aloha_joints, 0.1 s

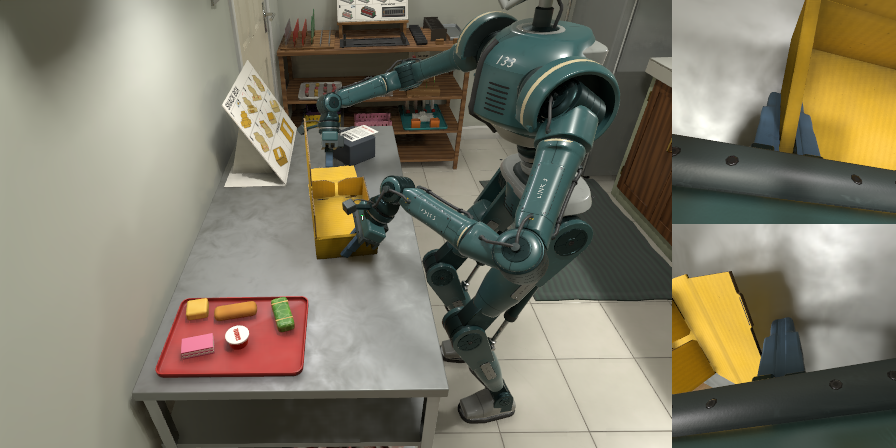R joints 47 48 -57 85 88 -69 24, 503 -215 825, 7 50 -87, 1 -87 -50, 0. L joints 36 43 -59 113 26 -71 64, 488 167 822, 56 -9 -83, 2 -99 13, 9. Torso joints 398. Base. Camera 561 1042 1533, -5 -81 -58, -100 8 -4
[0.624, 0.759, -1.027, 1.966, 0.457, -1.238, 1.121, 0.08, 0.825, 0.841, -0.992, 1.482, 1.544, -1.205, 0.422, 0.00, 0.398, 0.000, 0.000, 0.000]

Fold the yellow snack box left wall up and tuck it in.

[0.620, 0.761, -1.029, 1.964, 0.446, -1.229, 1.122, 0.00, 0.820, 0.837, -0.995, 1.479, 1.534, -1.196, 0.424, 0.00, 0.398, 0.000, 0.000, 0.000]
